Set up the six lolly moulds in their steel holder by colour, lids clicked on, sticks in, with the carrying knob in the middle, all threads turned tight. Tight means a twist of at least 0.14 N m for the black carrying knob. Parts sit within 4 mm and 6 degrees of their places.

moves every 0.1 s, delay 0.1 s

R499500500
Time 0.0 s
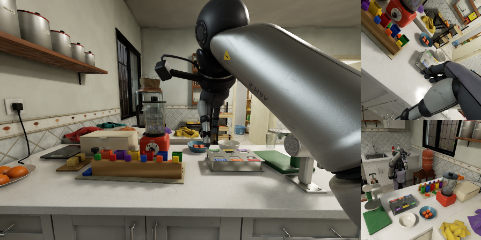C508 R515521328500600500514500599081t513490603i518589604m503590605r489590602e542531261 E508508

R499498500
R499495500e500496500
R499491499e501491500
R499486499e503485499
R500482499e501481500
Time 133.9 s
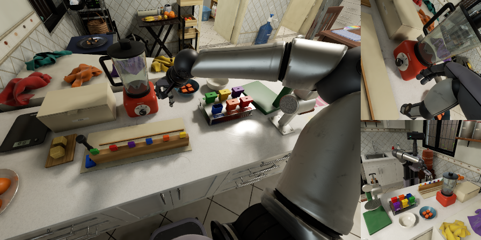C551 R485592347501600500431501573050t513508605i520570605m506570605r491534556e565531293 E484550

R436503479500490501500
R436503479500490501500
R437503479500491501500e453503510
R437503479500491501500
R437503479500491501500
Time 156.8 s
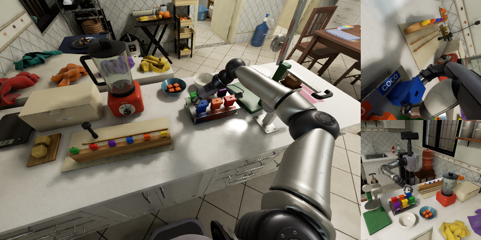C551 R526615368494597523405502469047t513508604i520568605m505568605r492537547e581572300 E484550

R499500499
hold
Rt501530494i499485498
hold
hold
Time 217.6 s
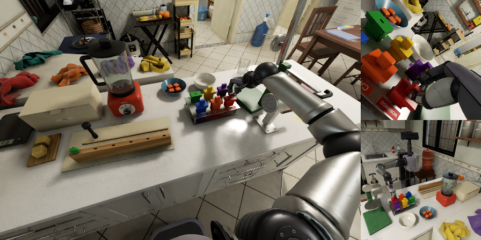C551 R561611378499600503471497596007t512531604i520551605m505551605r492536547e595573285 E484550

R499495499t500504499i500498500m500497499
R499493499t500499500i500501500m500501500
R499490499t500498500i500502500m500502500
R497472498t500497500i500504500m500504500e499497502
R492455496t500496500i500505500m500504500e497495504
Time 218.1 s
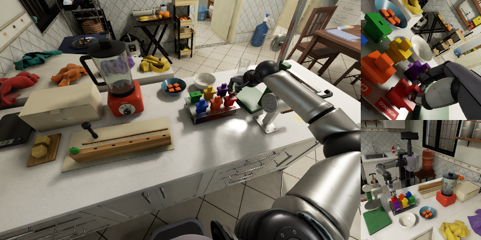C551 R561609378499600503471497596010t512529605i520552605m505552605r492536547e595573285 E484550

R479452489t500490500i500508500m500508500r500499504
R464463481i500504500m500505500r500498505
R451480474500501499500r500498506
R444493470r500499504
R441501468r500500503
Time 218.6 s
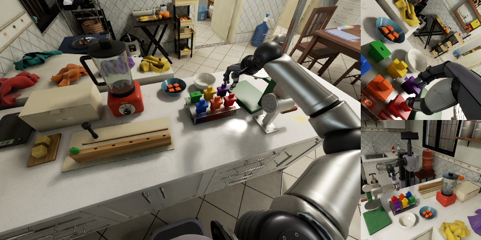C551 R550593373499600503472497596027t512520605i520559605m505559605r492534552e594570287 E484550

R441503468i500501500r500500502
R441504468499501500500e489500514
R441503468
R440503469
R440502469
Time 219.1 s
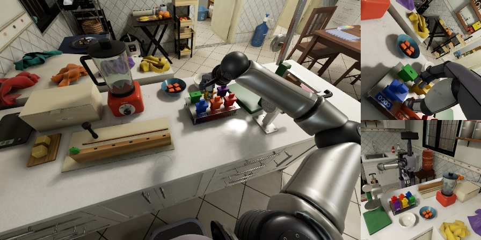C551 R524594359500600503473497596028t512519605i520560605m505559605r492534555e590569292 E484550

R441502469499501500500
R441503468e468494526
R441503468e462495527
R441503468e458495526
R441503468500501500500e451493525
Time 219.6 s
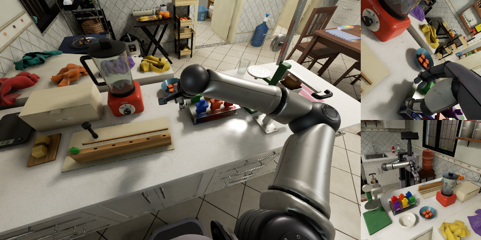C551 R498596345500600502474498597028t512519605i520560605m505559605r492534555e576566303 E484550

R441503468e448491522
R441503468e444492519
R441502469e442494515
R441503468499501500500e440495511
R441503468e436493505
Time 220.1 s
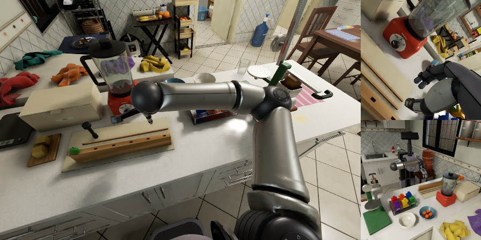C551 R469597329500600502475498597028t512519605i520560605m505559605r492534555e547562314 E484550

R441503468e436494500
R441503468e436496495
R441503468e437498490
R441503468500501500500e438499485
R441503468e438499479
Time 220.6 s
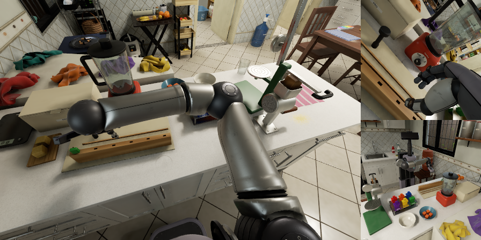C551 R445599317501600501476499597028t512519605i520560605m505559605r492534555e524561313 E484550

R442504468e442500475
R445510469e446504472
R452515473500501501500e452508472
R468513482
R485506491500500501500
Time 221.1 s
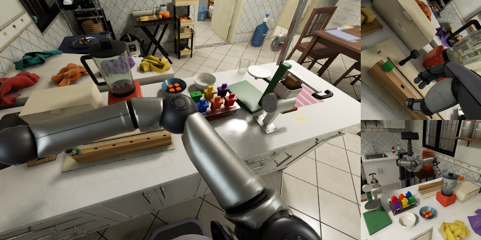C551 R420602304501600501478500597028t512519605i520560605m505559605r492534555e498561302 E484550

R497501498
hold
hold
hold
hold
